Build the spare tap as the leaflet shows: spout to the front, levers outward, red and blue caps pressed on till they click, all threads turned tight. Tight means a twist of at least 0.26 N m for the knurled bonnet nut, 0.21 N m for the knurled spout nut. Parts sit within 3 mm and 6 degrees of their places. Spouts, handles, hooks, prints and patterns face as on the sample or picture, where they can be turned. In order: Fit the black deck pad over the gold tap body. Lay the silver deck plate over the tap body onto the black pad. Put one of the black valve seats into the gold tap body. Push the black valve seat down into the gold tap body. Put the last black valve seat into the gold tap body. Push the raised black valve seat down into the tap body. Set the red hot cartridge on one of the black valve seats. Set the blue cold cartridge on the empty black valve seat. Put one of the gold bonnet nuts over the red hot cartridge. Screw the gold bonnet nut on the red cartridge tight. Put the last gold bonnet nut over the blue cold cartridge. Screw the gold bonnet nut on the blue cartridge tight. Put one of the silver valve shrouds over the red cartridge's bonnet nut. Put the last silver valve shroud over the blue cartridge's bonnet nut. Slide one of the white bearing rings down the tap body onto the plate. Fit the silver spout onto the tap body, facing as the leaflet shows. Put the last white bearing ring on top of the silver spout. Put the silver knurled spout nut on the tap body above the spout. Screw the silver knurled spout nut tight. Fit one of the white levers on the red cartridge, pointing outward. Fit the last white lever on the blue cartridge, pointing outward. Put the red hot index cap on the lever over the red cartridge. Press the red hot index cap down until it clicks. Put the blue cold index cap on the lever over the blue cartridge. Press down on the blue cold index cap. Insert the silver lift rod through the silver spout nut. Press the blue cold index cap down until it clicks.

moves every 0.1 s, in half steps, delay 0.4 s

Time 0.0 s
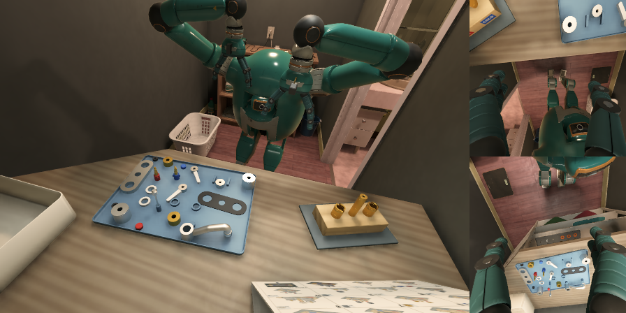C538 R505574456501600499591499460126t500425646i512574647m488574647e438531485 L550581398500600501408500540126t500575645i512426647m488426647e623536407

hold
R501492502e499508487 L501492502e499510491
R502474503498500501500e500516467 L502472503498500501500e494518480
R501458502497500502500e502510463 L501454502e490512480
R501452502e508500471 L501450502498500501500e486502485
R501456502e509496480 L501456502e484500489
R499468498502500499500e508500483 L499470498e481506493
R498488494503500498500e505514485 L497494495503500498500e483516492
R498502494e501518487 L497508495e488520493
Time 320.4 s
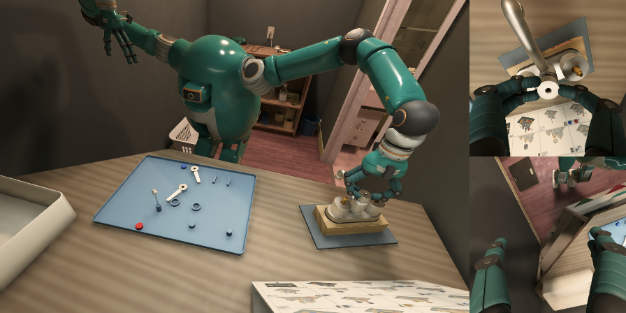C538 R397562468501600499583498444126t500425646i512574647m488574647e355536522 L597608343500600500591500458024t500523629i512483630m488482631e593532416

L496502498502522499500
hold
L496502498500500500500
L497502499498506501500
L497502499500542500500
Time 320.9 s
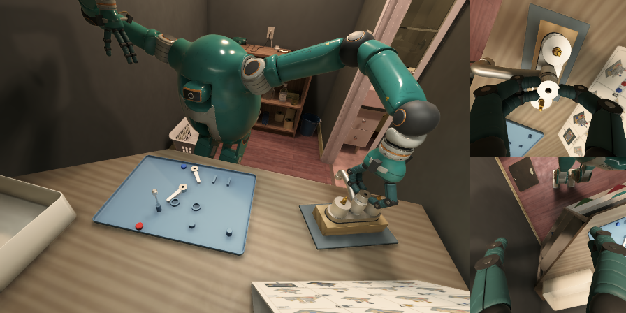C538 R397562468501600499583498444126t500425646i512574647m488574647e355535522 L597608343500600499530500405024t500523629i512483630m488482631e594533417

L496502498502582499500
L496502498500600500500
L496502500500604500500
L496502500500604500500
L496502500502604499500e506510501
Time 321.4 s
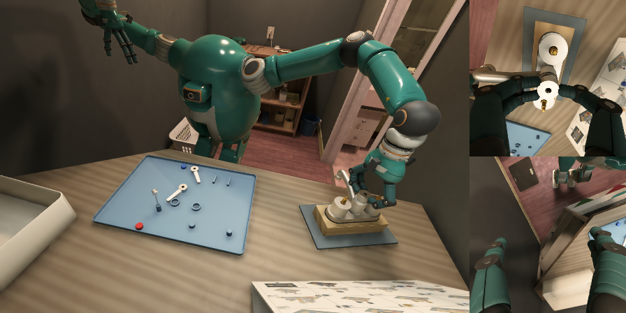C538 R397562468501600499583498444126t500425646i512574647m488574647e355535522 L597608343499600500515500401024t500523629i512482630m488482631e594533416

L496502500502604499500
L496502500500604500500
L497502502500604500500
L497502502502604499500
L497502502502604499500
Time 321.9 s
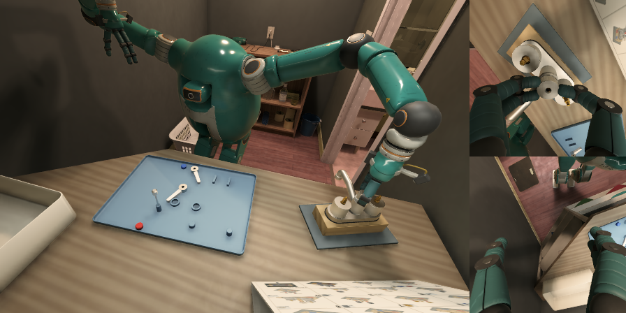C538 R397563468501600499583498444126t500425646i512574647m488574647e355535522 L597608343500600500428500431024t500522629i512482630m488481631e595535416

L497502502502604499500
L497502502502604499500e507510503
L499502503503602501500
L499502503503602501500
L499502503502598499500
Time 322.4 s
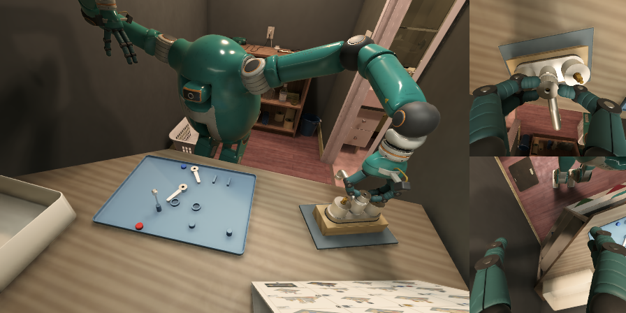C538 R397562468501600499583498444126t500425646i512574647m488574647e355535522 L597608343500600500402500521024t500522629i512482630m488481631e596535416

L499502503500562500500
hold
hold
hold
L500502500502496499500t500497499i500503499m500503499
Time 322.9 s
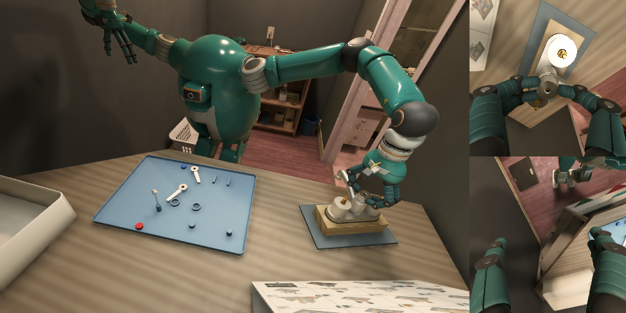C538 R397563468501600499583498444126t500425646i512574647m488574647e355535522 L596608343501600500460500592024t500522629i512482630m488481631e596537417

L501502502502486499500t500500499i500501500m500501500
L501502502500450500500t500502500i500498500m500498500
L501502502499414503500t500503500i500497500m500497500
L500502500498400501500t500504500i500496500m500496500
L500500500500396500500e500500500
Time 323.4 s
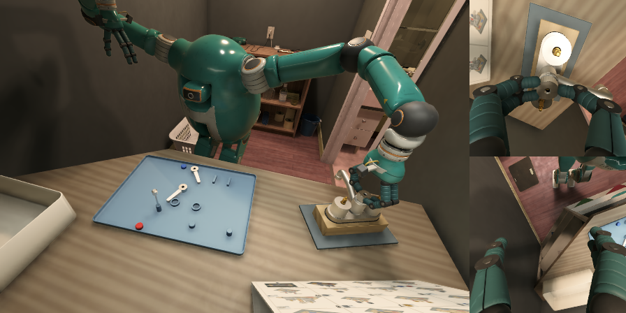C538 R397563468501600499583498444126t500425646i512574647m488574647e355535522 L596608343501600500468500595024t500522629i512482630m488481631e596537417

L500498500498396501500t500501500
L500498500498396501500i500498500
L500500500500396500500
L500500500500396500500t500499501
L499500498498396501500
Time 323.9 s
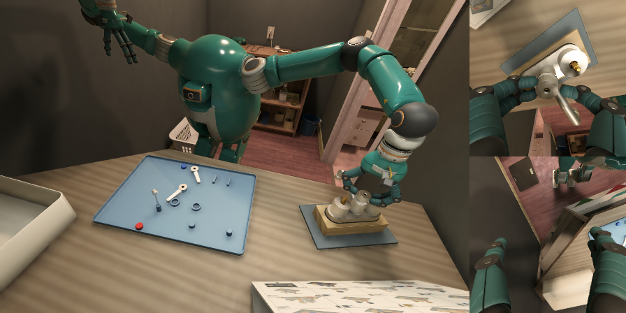C538 R397562468501600499583498444126t500425646i512574647m488574647e355535522 L596608343500600500409500541032t500526629i512478631m488476631e596536417

L500500500498396501500t500499500e501500502
L500500500498398501500m500500499
L500500500500398500500
L500500500500396500500
L500500500498396501500
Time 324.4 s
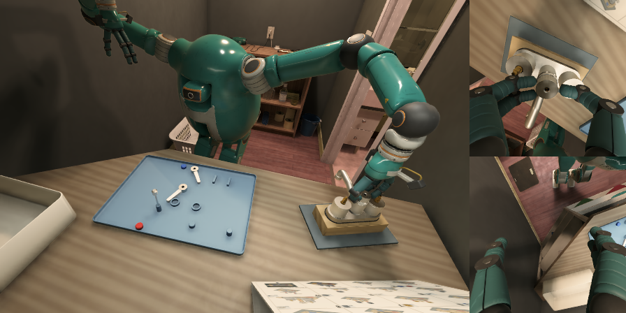C538 R397563468501600499583498444126t500425646i512574647m488574647e355535522 L596608343500600500415500447032t500525630i512476631m488476631e595535416

L500500500498396501500
L500500500500396500500e498500501
L500500500500396500500
L500500500498396501500
L500498500498396501500
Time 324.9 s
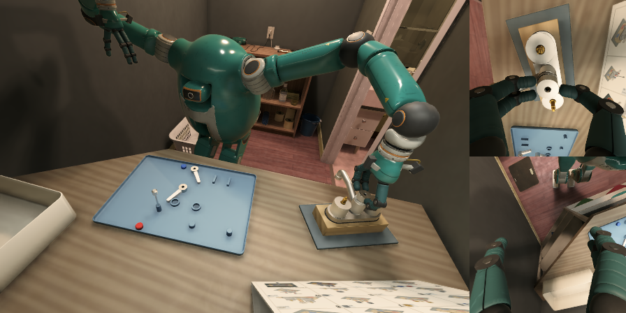C538 R397563468501600499583498444126t500425646i512574647m488574647e355535522 L596608343499600500495500400032t500525629i512476631m488476630e595533416

L500500500500398500500
L500500500500396500500
L498500501498396501500e500498500
L500500500498396501500
L500500500498396501500
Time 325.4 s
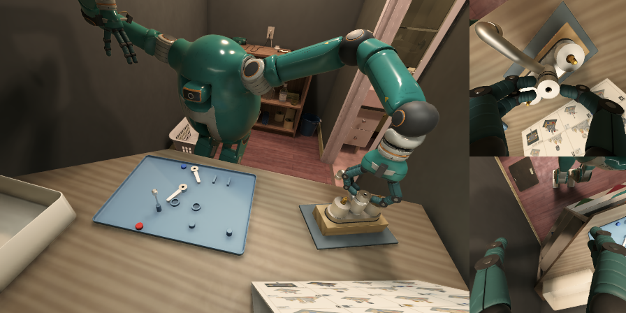C538 R397562468501600499583498444126t500425646i512574647m488574647e355535522 L596608343500600500580500440032t500525629i512476631m488476630e594532416

L500500500500396500500
L498500501498398501500
L500500500498398501500
L500500500498402501500i500504500m500504500e499498498
L500500500500430500500i500505500m500505500
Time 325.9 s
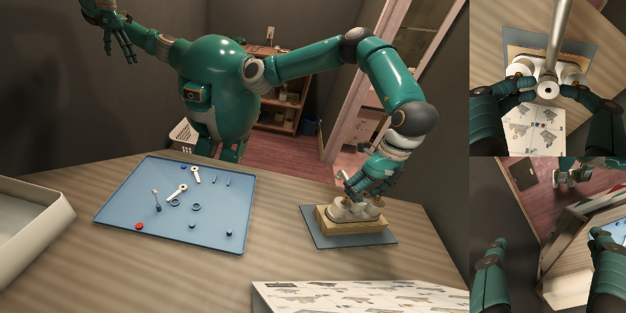C538 R397562468501600499583498444126t500425646i512574647m488574647e355535522 L596608343500600500595500533032t500525629i512476631m488476630e593531416

L499500498500462500500i500505500
L500500500500480500500i500505500m500505500
Li500505500m500505500
L500500500500512500500i500505500m500499500
L500500500500536500500t500499500i500501500m500501500
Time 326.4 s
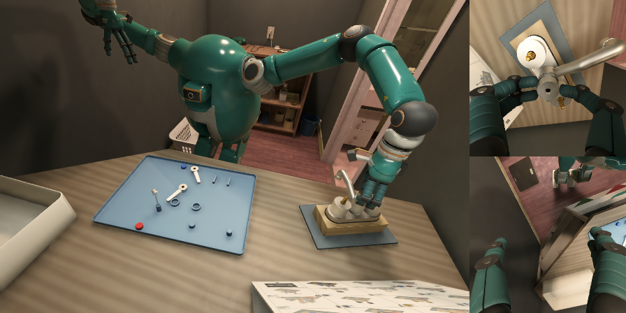C538 R397562468501600499583498444126t500425646i512574647m488574647e355535522 L596608343501600500543500590028t500525629i512480631m488480630e591529415

L501500502500566500500t500496499i500501499m500502499
L501500502500590500500t500494498i500503498m500504498
L500500500502600499500
L500500500502604499500t500495499i500505498m500505499
L500500500502604499500t500494498m500505498e507512503
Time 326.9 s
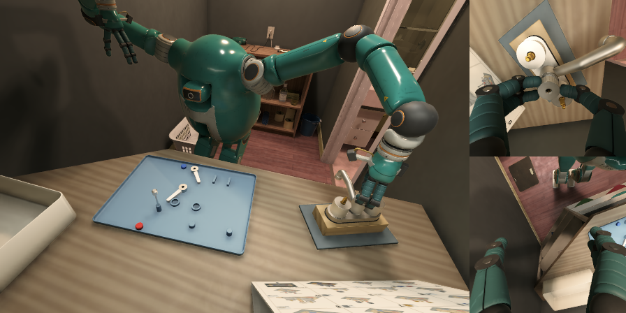C538 R397563468501600499583498444126t500425646i512574647m488574647e355535522 L596608343500600500554500584026t500525630i512483631m488481631e591529415

L500500500502604499500i500506497m500506498
L499502498500604500500t500493497
L501500497500602500500
L501500497502604499500
L499502498502604499500
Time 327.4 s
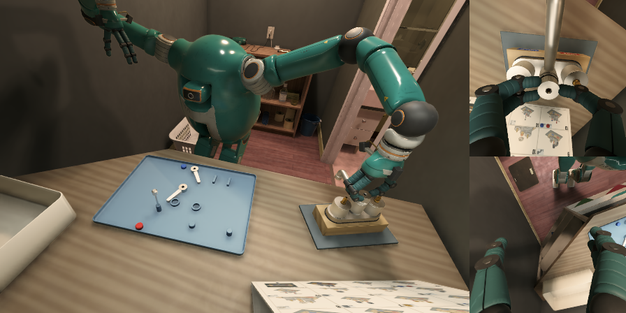C538 R397563468501600499583498444126t500425646i512574647m488574647e355536522 L596608343500600500600500505024t500523630i512484631m488482631e593531416

L499502498500604500500
L498502497500596500500e507508503
L498502497500560500500
L496502498500522500500
hold
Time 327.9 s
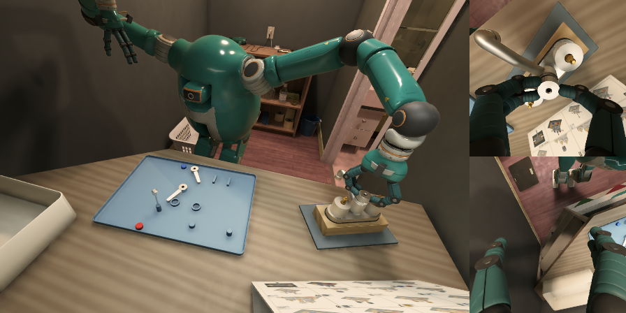C538 R397562468501600499583498444126t500425646i512574647m488574647e355536522 L597608343499600500561500421023t500523629i512483631m488482631e593532416

hold
L496500498500542500500
L496502498500586500500
L496502498500602500500
L496502498500604500500
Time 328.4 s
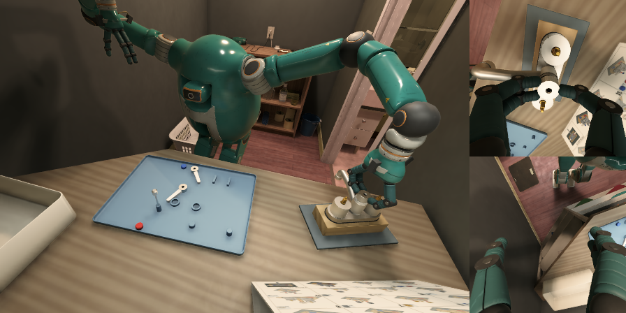C538 R397563468501600499583498444126t500425646i512574647m488574647e355535522 L597608343499600500528500404023t500523629i512483631m488482631e594533416

L494502499500604500500
L494502499500604500500e506510501
L494502499500604500500
L496502500500604500500
L494502502502604499500
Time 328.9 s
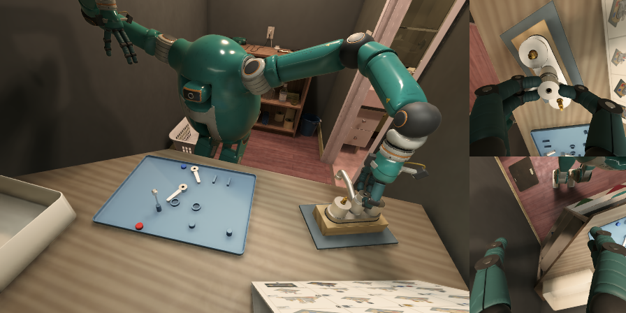C538 R397562468501600499583498444126t500425646i512574647m488574647e355535522 L597608343499600500451500413023t500523629i512483631m488482631e595534416

L494502502502604499500
L494502502500604500500
L497502502500606500500
L497502502502604499500e507510503
L497502502502604499500
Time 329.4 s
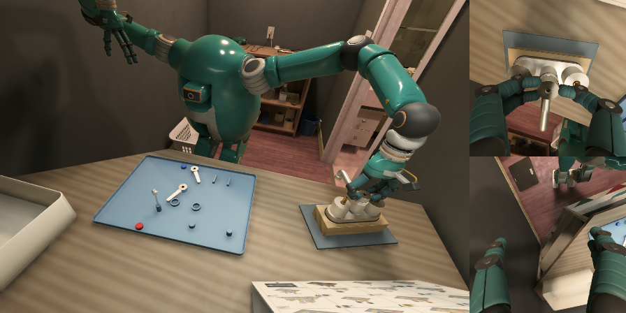C538 R397562468501600499583498444126t500425646i512574647m488574647e355536522 L597608343500600501400500491023t500523629i512483631m488482631e595535416

L498502504503604501500
L498502504503596501500
L499502503503560501500
L499502503500522500500
L499502503500504500500
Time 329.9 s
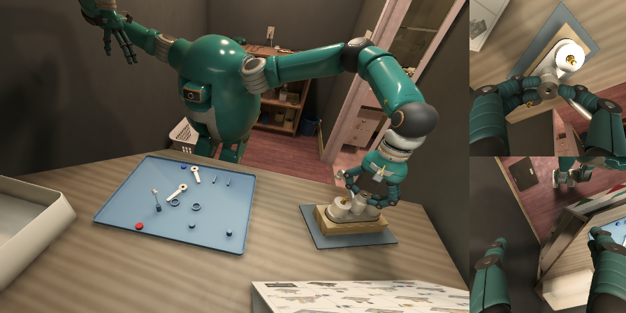C538 R397562468501600499583498444126t500425646i512574647m488574647e355535522 L596608342501600500437501578023t500522629i512483631m488481631e596537417

hold
Lt500496498i500506497m500505498
L499502503502496499500t500499499i500502499m500502499
L499502503500486500500t500501500i500499500m500499500
L499502503501450502500t500502500i500498500m500498500
L499500503501414502500t500503500i500496500m500497500
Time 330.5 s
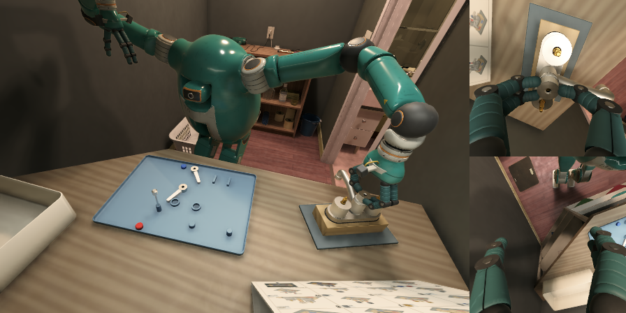C538 R397563468501600499583498444126t500425646i512574647m488574647e355535522 L596608343500600499470501595023t500522629i512483631m488481631e596537417

L501500502500398500500t500504500i500496500m500497500
L501500502498396501500t500502500m500498500e501500502
L500500500498398501500
L500500500500396500500
L500500500500396500500t500499500i500498500m500499500
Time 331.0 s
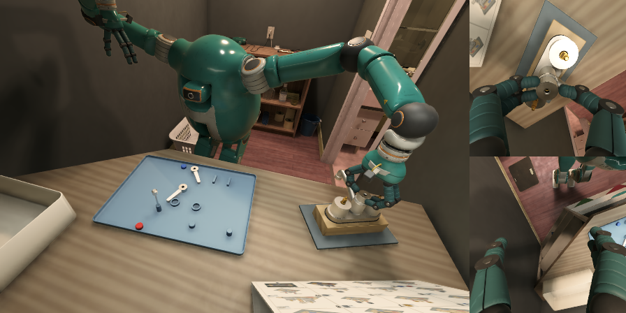C538 R397563468501600499583498444126t500425646i512574647m488574647e355535522 L596609343500600500439500579028t500525629i512480631m488478631e596536417

L499500498498396501500
L499500498498396501500
L500500500500396500500m500500499e500500500
L500500500500398500500i500500499
L500500500500398500500
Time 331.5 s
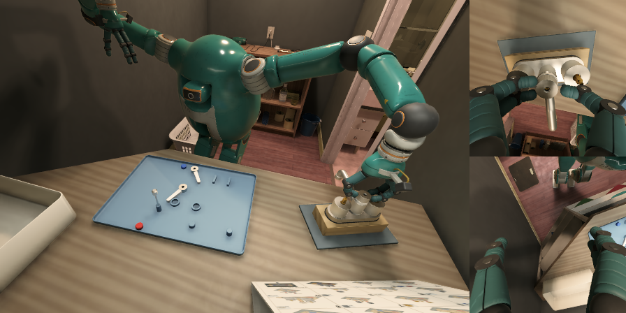C538 R397562468501600499583498444126t500425646i512574647m488574647e355535522 L596609343500600501400500494033t500526629i512477631m488476631e595535416

L500500500500396500500
L500498500498396501500
L500500500497396499500t500499500
L500500500500396500500e500500500
L500500500500396500500
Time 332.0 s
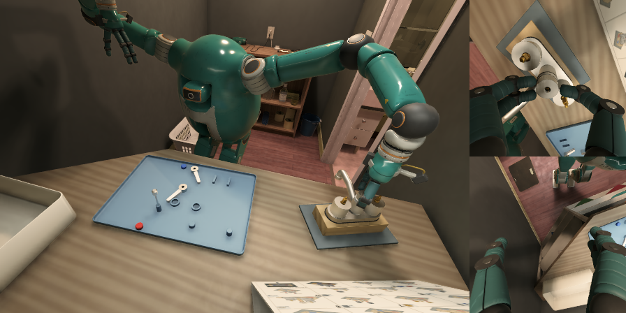C538 R397562468501600499583498444126t500425646i512574647m488574647e355535522 L596609343500600501449500414033t500526629i512476631m488476630e595534416

L500500500498396501500
L500500500498398501500
L500500500498396501500
L500500500500396500500
L500500500500396500500e499500498
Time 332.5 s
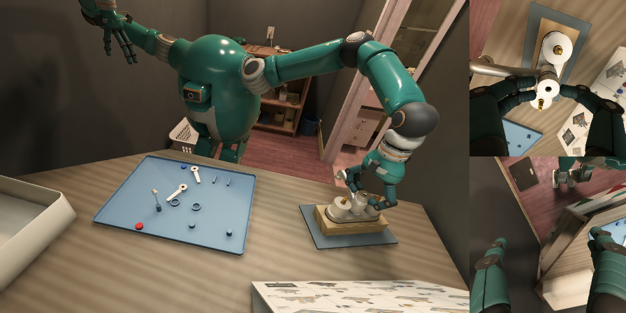C538 R397562468501600499583498444126t500425646i512574647m488574647e355535522 L596609343500600500543500410032t500525629i512476630m488476630e594533416

L500500500498396501500t500500501
L498500501498398501500
L498500501498398501500
L500500500498396501500
L500500500498396501500
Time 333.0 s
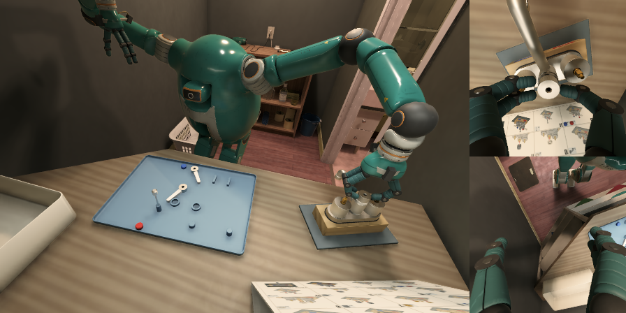C538 R397563468501600499583498444126t500425646i512574647m488574647e355535522 L596609343500600500599500485032t500525629i512476630m488476630e593531416

L500500500500402500500i500504500m500504500e498500497
L500500500500430500500t500500499i500505500m500505500
L500500500498460501500
L500498500500480500500i500505500m500505500
Li500505500m500500501
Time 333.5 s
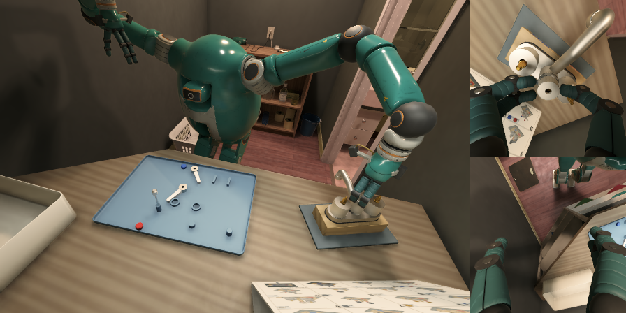C538 R397563468501600499583498444126t500425646i512574647m488574647e355535522 L596609343500600499569500573032t500525630i512476630m488476630e591529415

L500500500500514500500i500505500m500499500
L500500500500536500500t500499500i500500501m500501499
L503500501500568500500t500497499i500501499m500503498
L503502501500596500500t500495499m500504499
L500502500502606499500t500496499i500502498
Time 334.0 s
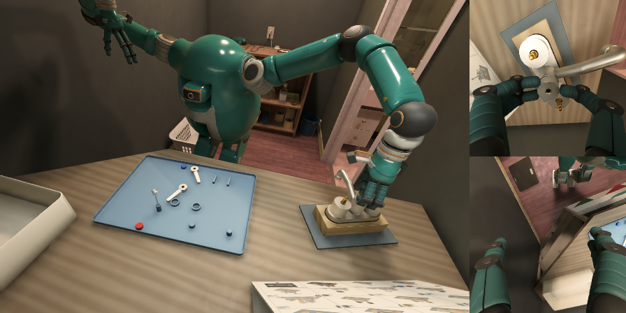C538 R397562468501600499583498444126t500425646i512574647m488574647e355535522 L596609343501600500537500593027t500525629i512483630m488480631e591529415

L500500500502608499500i500503498
L500500500502610499500t500497499i500504498m500503499e508512502
L500500500502610499500
L500500500502610499500t500495499i500505499m500504499
L499500498500610500500i500505498
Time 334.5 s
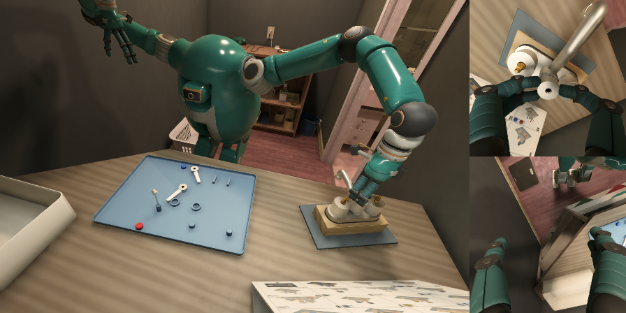C538 R397563468501600499583498444126t500425646i512574647m488574647e355535522 L596609343500600499587500549024t500524629i512483631m488482630e592530416

L499502498500612500500
L499502498502610499500
L499502498502610499500t500494497i500506497m500504498
L499502498502604499500m500505498e507510500
L499502498500566500500t500493497
